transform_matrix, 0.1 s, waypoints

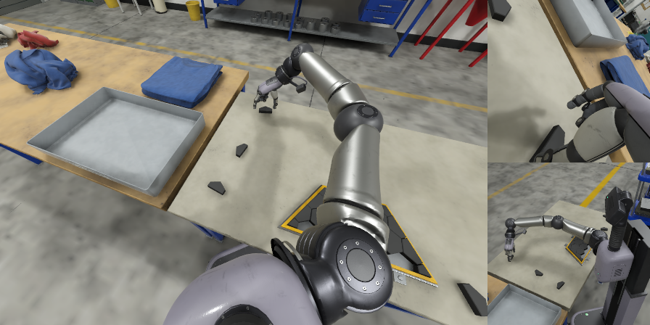R 584 -294 44, 0 1 -100, 34 94 1, 45, tips 13 0 105, 13 78 106, 5 36 62, -8 34 56. Base. Head -21 58. Camera 116 -27 474, 50 -19 -85, -36 -93 0
matrix: -0.939 0.343 -0.003 0.584 0.343 0.939 0.008 -0.294 0.006 0.007 -1.000 0.044; gripper: 0.045; thumb: 0.013 0.000 0.105; index: 0.013 0.078 0.106; middle: 0.005 0.036 0.062; ring: -0.008 0.034 0.056
base: 0.000 0.000 0.000
head: -0.363 1.011

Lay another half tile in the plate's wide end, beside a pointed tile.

matrix: -0.905 0.426 0.001 0.599 0.426 0.905 -0.003 -0.308 -0.002 -0.002 -1.000 0.042; middle: 0.006 0.036 0.062
head: -0.347 0.996
